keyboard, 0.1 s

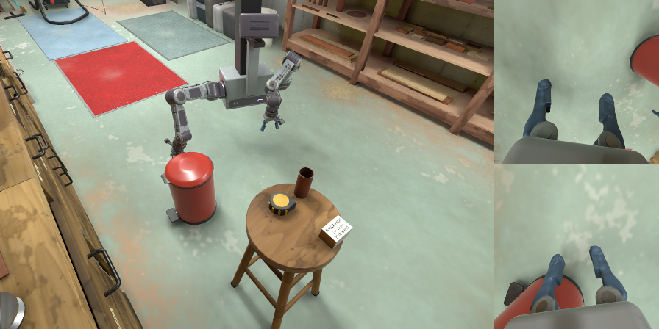R -408 1160 1151, -35 90 25, 35 -12 93, 38. L 154 920 1164, 0 100 0, -95 0 -31, 72. Base. Camera 1381, 2 72 69, 100 -3 0

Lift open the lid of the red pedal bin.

R> a7 f3 s12 k3 q2 l2
